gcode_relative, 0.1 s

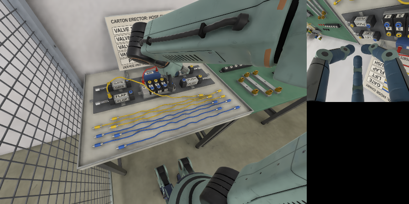R 402 -35 251, 34 -66 -67, 81 57 -15, 15, tips 0 -15 147, 13 8 147, -14 8 147. Base. Head -17 53. Camera 52 188 553, 58 -18 -80, -29 -96 0

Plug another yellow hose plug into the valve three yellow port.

G91 G1 X0.1 Y-21.9 Z-13.7 A-2.4 B5.4 C1.1 S14.7
